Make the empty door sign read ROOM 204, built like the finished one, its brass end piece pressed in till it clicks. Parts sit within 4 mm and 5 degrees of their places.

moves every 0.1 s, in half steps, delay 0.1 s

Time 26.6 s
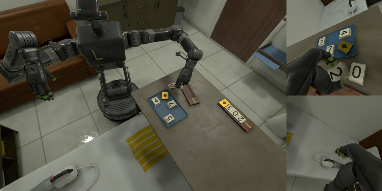C558 R388633349500600500524500403096t515488623i521606624m504606625r487607622l472604602e323637377 L564694405499600500537500593039t516481624i524427625m507426625r490457556l478458551e557659499

L542522570500416500500
L539522564502424500500e454532568
L530518551502438500500e464524547
L521514536500456500500
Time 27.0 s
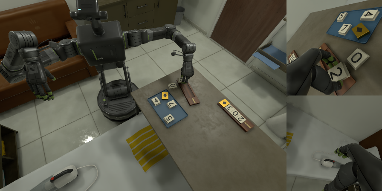C558 R388634350500600500524500403096t515488623i521606624m504606625r487607622l472604602e323637377 L571698416499600500490500599039t516481624i524427625m507426625r490457556l478458551e549664511

L512508521500474500500
hold
hold
hold
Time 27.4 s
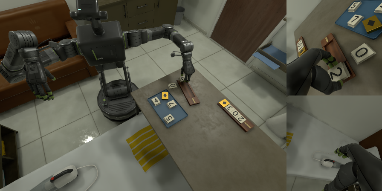C558 R388634350500600500524500403096t515488623i521606624m504606625r487607622l472604602e323637377 L574700420499600500474500596039t516481624i524427625m507426625r490457556l478458551e545666516

hold
L498498500
L496498498
hold
Lt500487498
hold
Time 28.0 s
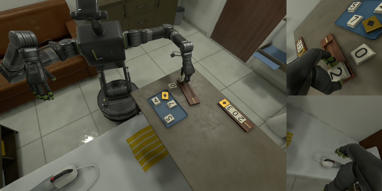C558 R388634350500600500524500403096t515488623i521606624m504606625r487607622l472604602e323637377 L573700420499600500474500597039t515481624i524427625m507426625r490457556l478458551e545666516

hold
L500506500500498500500
L500512500500496500500
L500516500
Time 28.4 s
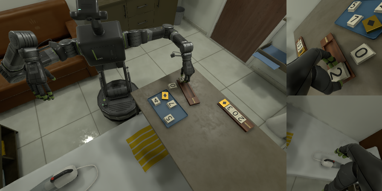C558 R388634350500600500524500403096t515488623i521606624m504606625r487607622l472604602e323637377 L573701420499600500473500596039t515481624i524427625m507426625r490457556l478458551e545666516

L498514500
L498514500
L498512500
L500508500
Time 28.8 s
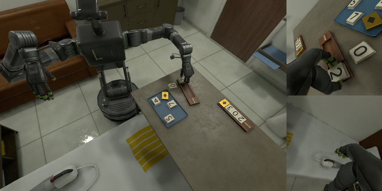C558 R388634350500600500524500403096t515488623i521606624m504606625r487607622l472604602e323637377 L573704420499600500472500596039t515481624i524427625m507426625r490457556l478458551e545666516

L500504500
hold
hold
hold
L498498502500498498500t501493499i500504499m500503499
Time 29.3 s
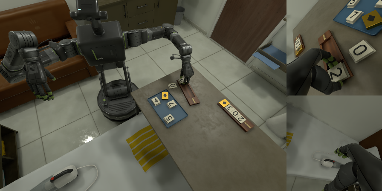C558 R388634350500600500524500403096t515488623i521606624m504606625r487607622l472604602e323637377 L574706419499600500472500596039t515481624i524427625m507426625r490457556l478458551e545666517

L498496504498498496500t500501500i500501500m500501500
L496488506485500493500i500499500m500499500e476524518
L496480506471502491500t500501500i500498500m500498500e459538533
L496480500463502491500t500501500i500497500m500497500e451548536
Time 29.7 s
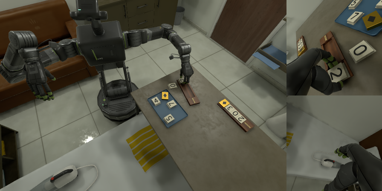C558 R388634349500600500524500403096t515488623i521606624m504606625r487607622l472604602e323637377 L573704420502600494472507596042t515483624i524426625m507425625r490457556l478458551e543668518

L499486492463500491500t500502500i500497500m500497500e456544526
L504492478476500494500i500497500m500498500r500501502l500501501e484528505
L509496465
L512498449l500500501
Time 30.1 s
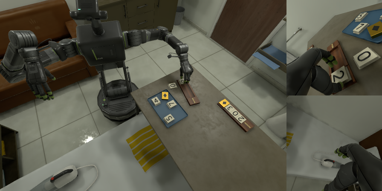C558 R388633350500600500524500403096t515488623i521606624m504606625r487607622l472604602e323637377 L574702417507596474473527592048t515485624i524422625m507422625r490457557l478459551e536676523

L515498439r500500502l501500501
L518498433l501500501e549482448
L518498433498500498500r500500502l500500501
L518498435r500501501l500500502
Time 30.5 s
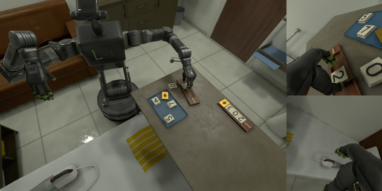C558 R388634350500600500524500403096t515488623i521606624m504606625r487607622l472604602e323637377 L577702405507596474473527593048t515485624i524422625m507422625r490458559l478459552e544672515

L515498441r500501501
L512496449r500501501
L510496457r500500502l501501502
L509498467r500500502
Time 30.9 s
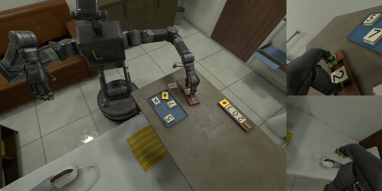C558 R388634349500600500524500403096t515488623i521606624m504606625r487607622l472604602e323637377 L581702393508596473474528592048t515485624i524422625m507422625r490459560l478459554e552666505

L506498472
L506498482
L501494488500500500500
L498480496
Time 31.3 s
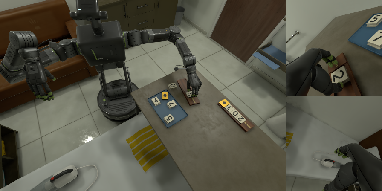C558 R388634349500600500524500403096t515488623i521606624m504606625r487607622l472604602e323637377 L582702388508596473474528592048t515485624i524422625m507422625r490459562l478460556e556662500

L496466504
L485464515504500500500r500501501l500500501
L468470523508500503500r500500502l500500502
L445482537514500503500r500500502l501501502
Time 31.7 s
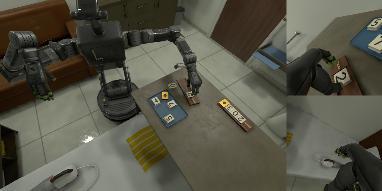C558 R388634349500600500524500403096t515488623i521606624m504606625r487607622l472604602e323637377 L581697389507597475474526593048t515485624i524422625m507422625r490459563l478460556e556662500

L426490550520500506500r500500502l501501502
L417496559524500506500
L415498559524502506500r500500501l500500501
L421502554522502506500r500500501
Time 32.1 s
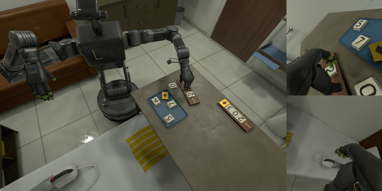C558 R388634350500600500524500403096t515488623i521606624m504606625r487607622l472604602e323637377 L566696399504599488473513595048t515485624i524422625m507422625r490459565l479461559e553664505

L434508545518502506500e489510515
L453512532514500505500
L468512521510500503500
L483506511
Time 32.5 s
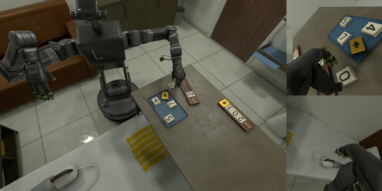C558 R388634350500600500524500403096t515488623i521606624m504606625r487607622l472604602e323637377 L554698408501600498473502596048t515485624i524422625m507422625r490459566l479461559e551665509

hold
hold
hold
L500508500
L500516498500502502500
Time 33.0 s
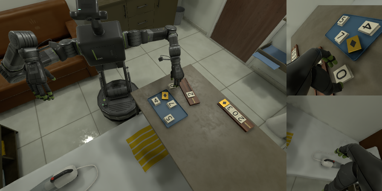C558 R388634350500600500524500403096t515488623i521606624m504606625r487607622l472604602e323637377 L553698409501600500473500596048t515485624i524422625m507422625r490459566l479461559e550665509

L500522498
L500522500
L498522500
L498520500
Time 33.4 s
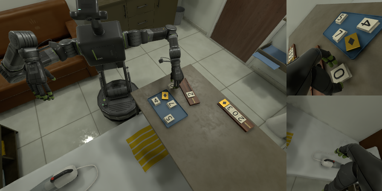C558 R388634350500600500524500403096t515488623i521606624m504606625r487607622l472604602e323637377 L553703408500600500474500597048t515485624i524422625m507422625r490459566l479461559e550665510

L498516500
L500510502
hold
hold
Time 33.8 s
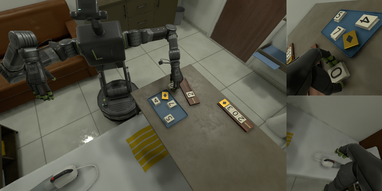C558 R388634350500600500524500403096t515488623i521606624m504606625r487607622l472604602e323637377 L553706408500600500474500597048t515485624i524422625m507422625r490459566l479461559e550665510

L498498500
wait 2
L500498500502500500500t500495500i500505500m500505500
hold
Lt500495500i500505500m500505500
Lt500499500i500501500m499500500
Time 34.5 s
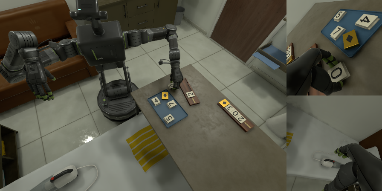C558 R388634350500600500524500403096t515488623i521606624m504606625r487607622l472604602e323637377 L553706408500600501474499597042t515482625i524425625m507425625r490459566l479461559e550664510

Lt501494499i500502499m499502499r500500499
Lt501489498i499505499m500504499r500500497l501500498
Lt501486498i499506499m500506499
Lt501488498i499507499r500500497l501500497
L498488500t501487498i499508499m500507498r500500497e500506500
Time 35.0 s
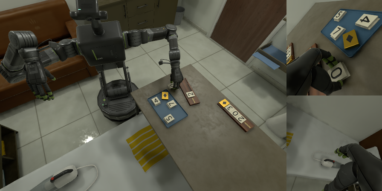C558 R388634350500600500524500403096t515488623i521606624m504606625r487607622l472604602e323637377 L553706408500600501474499597040t515481624i524426625m506426625r490459563l479461558e550664510

L498472500l501500497e500510498
L506460504r500500497e500504500
L519456514e495506508
L540466525r500499497l500499498
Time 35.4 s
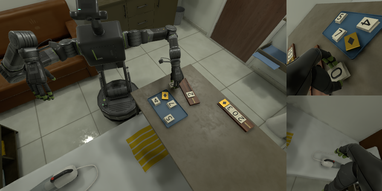C558 R388633349500600500524500403096t515488623i521606624m504606625r487607622l472604602e323637377 L554702408500600500474500597039t515481624i523426625m507426625r490460560l480461554e550665509

L563472537
L573488544
L567504542t500487498i500507499r500499498l500499499e482516519
L554514531500498500500
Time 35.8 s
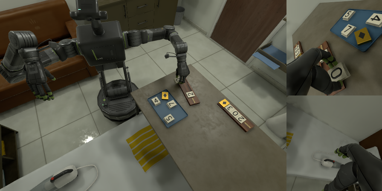C558 R388634350500600500524500403096t515488623i521606624m504606625r487607622l472604602e323637377 L566697416499600501474499597039t515481624i523426625m507427625r490459558l479460552e546668514

L538514521
L521508512r499499499l500499499
hold
hold
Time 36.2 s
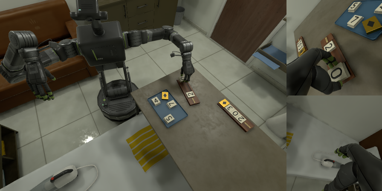C558 R388634350500600500524500403096t515488623i521606624m504606625r487607622l472604602e323637377 L573700420499600500473499596039t514481624i524427625m507426625r490458556l479459551e545669515

hold
L498506500
L498512498
L498516498
